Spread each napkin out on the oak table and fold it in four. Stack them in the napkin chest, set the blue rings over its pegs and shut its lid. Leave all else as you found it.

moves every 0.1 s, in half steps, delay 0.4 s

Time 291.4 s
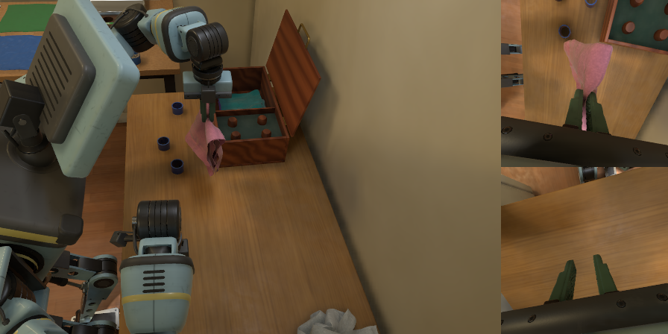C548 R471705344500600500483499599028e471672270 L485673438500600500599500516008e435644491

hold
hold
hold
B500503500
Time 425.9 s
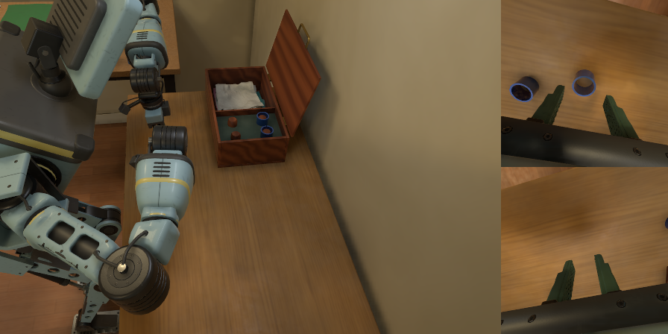C548 R468713400500600500484500599032e462667324 L446734482514599502484500599061e426659553

hold
hold
hold
L500500502500500500496
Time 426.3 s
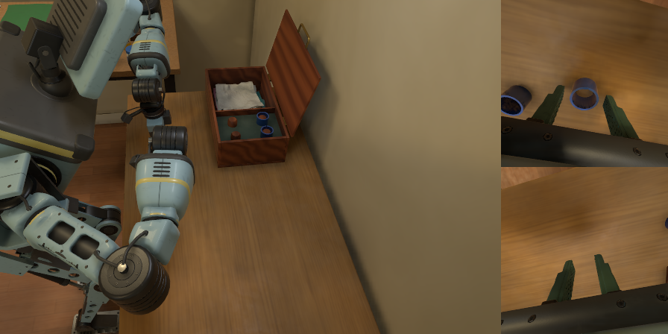C548 R468713400500600500484500599032e462667324 L446742481514599502484500599061e429664552

hold
L500500500500500500496
L500500500500500500496
hold
L500500500500500500496
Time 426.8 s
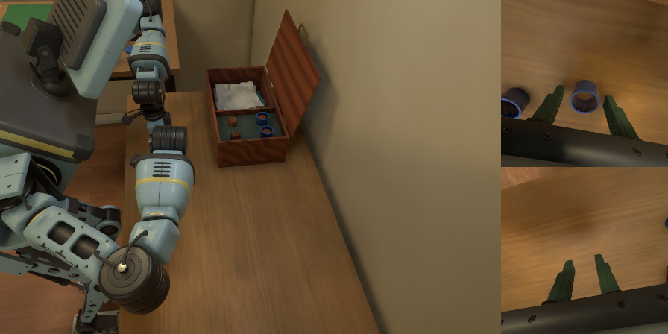C548 R468713400500600500484500599032e462667324 L446742481514599502484500599057e428664553

hold
L500500500500500500496
hold
L500500500500500500496
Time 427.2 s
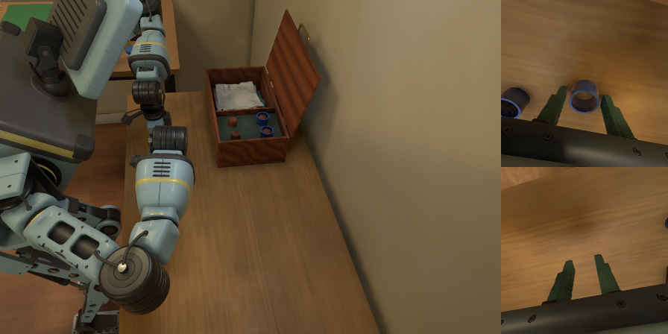C548 R468713400500600500484500599032e462667324 L446742481514599502484500599049e428664553

hold
L500500500500500500496
hold
hold
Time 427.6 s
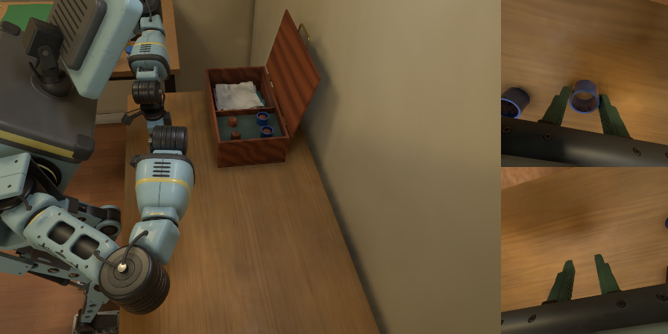C548 R468713400500600500484500599032e462667324 L446742481514599502484500599041e428664553

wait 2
L502480500e496482496
L502460500e490472500
L504448500e484466505
L508440502
L516436503
L522438505
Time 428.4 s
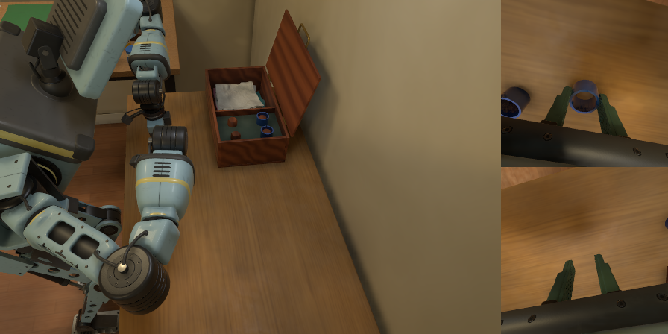C548 R468713400500600500484500599032e462667324 L446739481514599502484500599041e427661553

L532442507
L546444508
L556448511e496478492
L562452511
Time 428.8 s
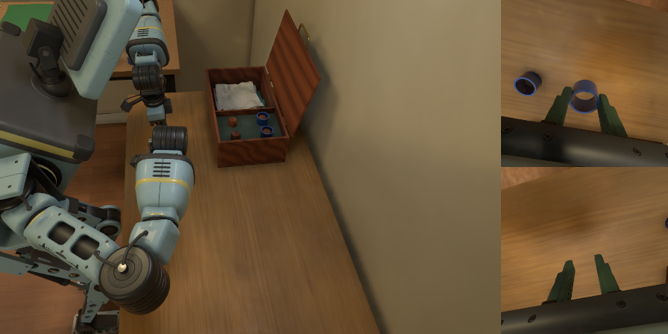C548 R468713400500600500484500599032e462667324 L449724482514599502484500599041e423654554

L561458513
L561464513
L564470511
L567474513e517494481
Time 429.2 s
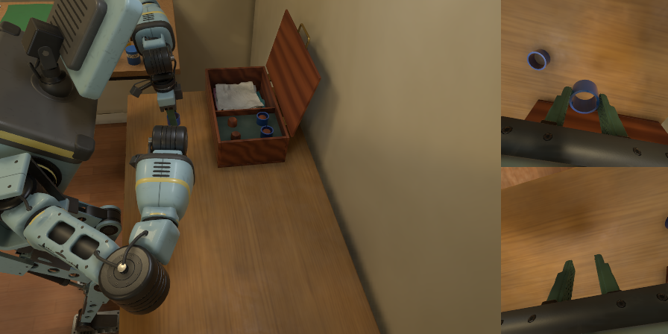C548 R468713400500600500484500599032e462667324 L461712484514599502484500599041e422650553

L569476513e517494481
L571480513e521498477
L571490513e525506477
L569498513e525508477
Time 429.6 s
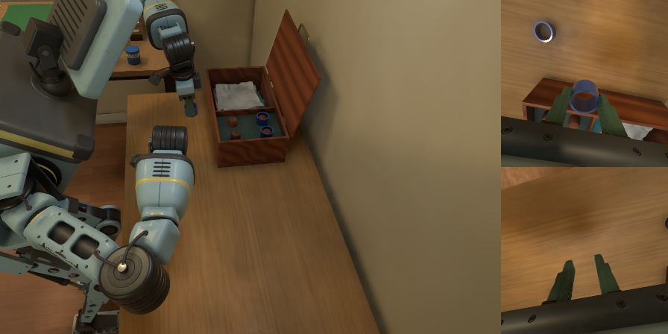C548 R468713400500600500484500599032e462667324 L473706487513599502484500599041e425649550

L563502513e523506477
L557502513
L546502510
L534504508
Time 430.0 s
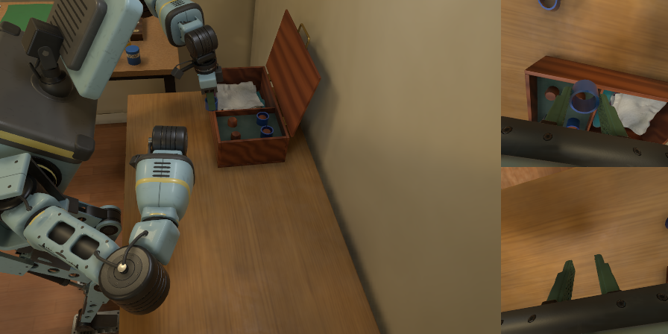C548 R468713400500600500484500599032e462667324 L490702490513599502484500599041e430649544

L518502505
hold
L500500500
hold
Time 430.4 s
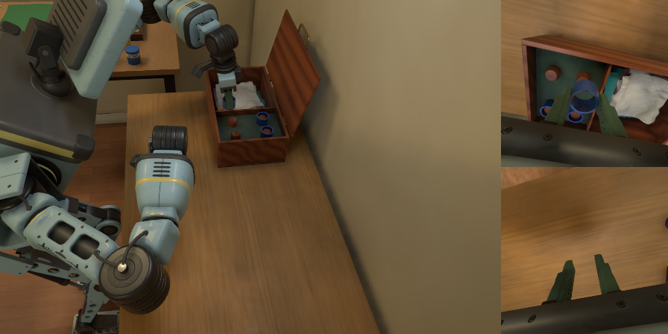C548 R468713400500600500484500599032e462667324 L500703492513599502484500599041e435651540

hold
L500508500
L502516498
L502526498
L502532498
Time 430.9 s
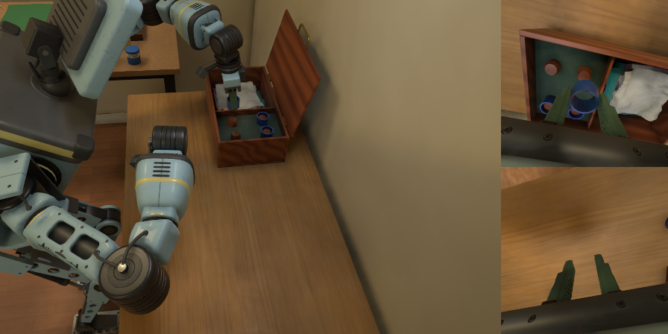C548 R468713400500600500484500599032e462667324 L502703493514599502484500599041e435651540

L502534498
L502534498e504508498
L500532498
L500532500
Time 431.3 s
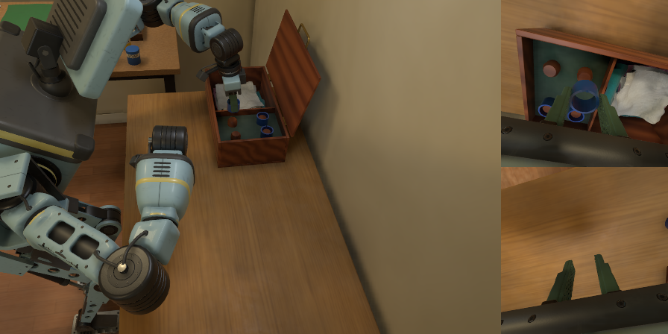C548 R468713400500600500484500599032e462667324 L502708492514599502484500599041e436654540

L500532502
L500532500
L500526500
L500518500
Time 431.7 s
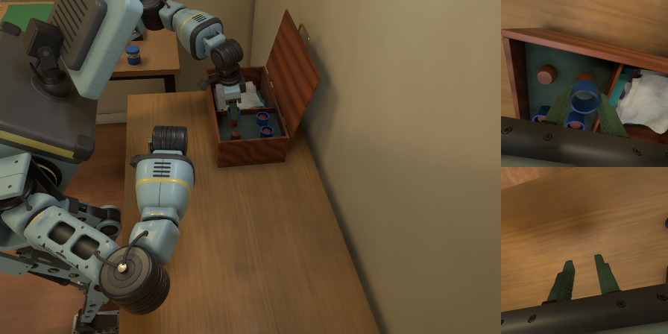C548 R468713400500600500484500599032e462667324 L502715492514599503484500599041e437657540

L500510500
hold
hold
L500500500500500500510
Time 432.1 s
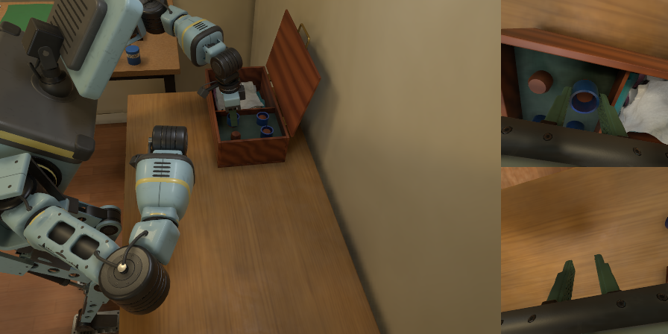C548 R468713400500600500484500599032e462667324 L502721492514599502484500599041e437659541

L500500500500500500506
hold
hold
hold
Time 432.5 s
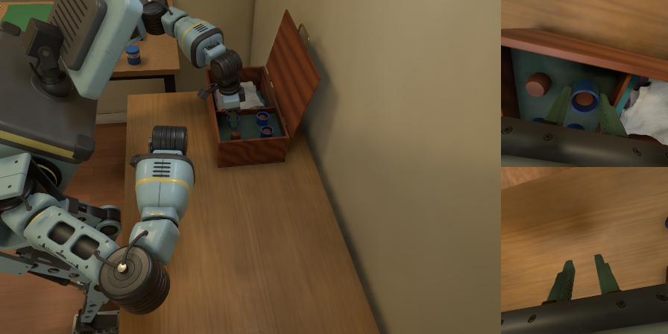C548 R468713400500600500484500599032e462667324 L502722492514599502484500599047e437660541

hold
L500480500
L500460500
L498448500
L496448498e494474496
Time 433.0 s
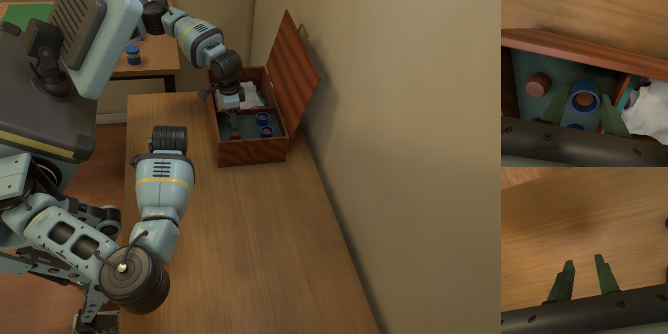C548 R468713400500600500484500599032e462667324 L502722492514599502484500599047e437660541

L498466498e494476496
Le498492498
hold
hold
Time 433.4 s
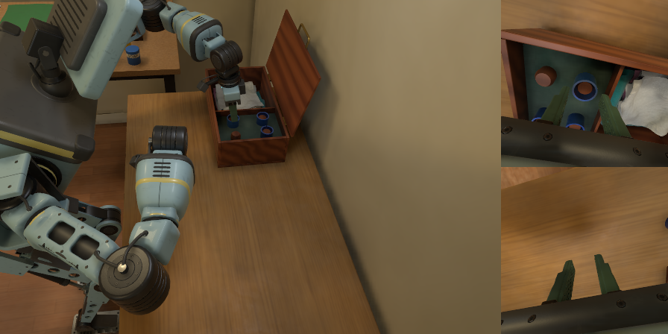C548 R468713400500600500484500599032e462667324 L502712492514599502484500599047e436655540

L479478487500500500514
L455460472
L448472462
L448494456
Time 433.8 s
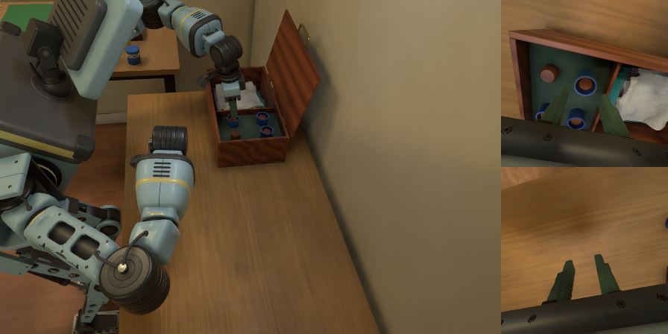C548 R468713400500600500484500599032e462667324 L502710492514599502484500599047e436654540

L448508452e498486494
L446512449e501482488
L444514449
L444516451
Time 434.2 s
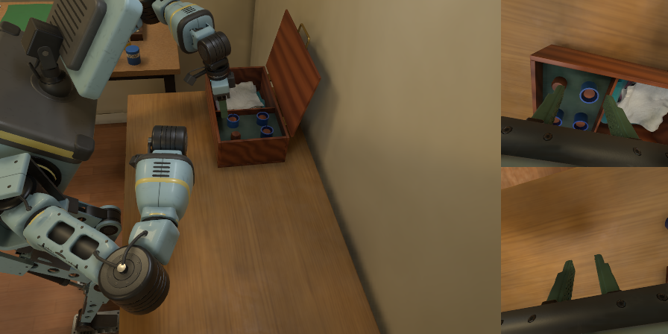C548 R468713400500600500484500599032e462667324 L491705484514599502484500599061e434650541

L442518455
L440522455
L440528457
L444534459e513498477
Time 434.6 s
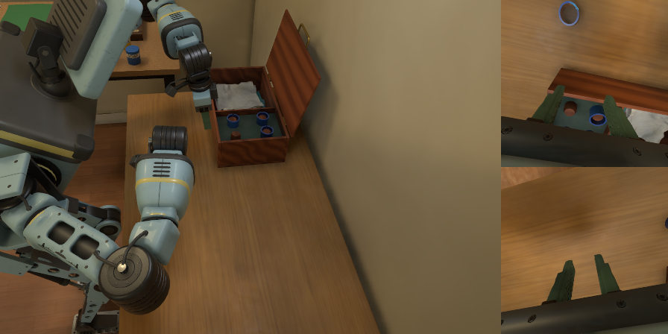C548 R468713400500600500484500599032e462667324 L479708473514599503484500599061e434648538

L454536464e515500473
L463540468e517506475
L473546475
L485548481
